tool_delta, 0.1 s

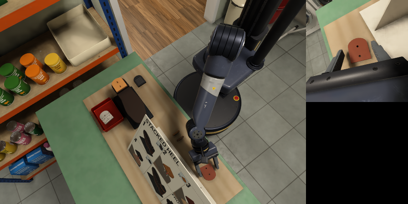R 159 911 53, 27 72 -64, -92 0 -39, 71. Base. Camera 955, -9 92 39, 100 9 0

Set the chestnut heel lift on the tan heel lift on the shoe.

R494501512500500500500
